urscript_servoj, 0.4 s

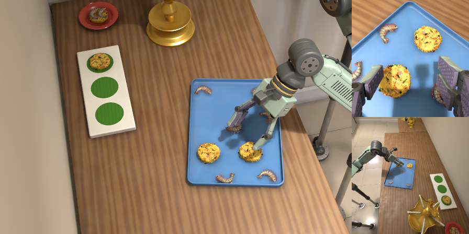R joints -116 56 62 139 -62 -101 143, 522 334 892, 54 27 -80, 55 -83 10, 74. Torso joints 617. Base. Camera 695 1163 2106, 0 -59 -81, -100 5 -4
servoj([-2.0227, 0.9768, 1.0859, 2.4236, -1.0767, -1.7602, 2.4975])
rq_move(98)
set_torso([0.617])
set_base([0.000, 0.000, 0.0000])

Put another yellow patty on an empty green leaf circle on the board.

servoj([-2.0748, 0.9200, 1.0786, 2.4263, -1.0502, -1.7777, 2.5480])
set_base([0.000, 0.000, 0.0002])
